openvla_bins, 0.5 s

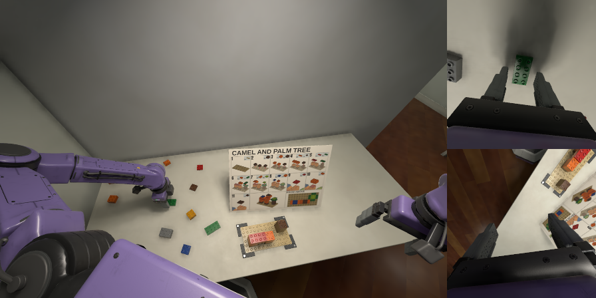R 394 207 417, 0 65 76, -81 -45 38, 94. L -256 231 779, 0 65 76, -2 -76 65, 49. Base. Camera 1537, 0 -65 -76

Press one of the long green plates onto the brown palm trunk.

128 128 128 128 128 128 255 128 136 137 128 129 127 132 128 128 128
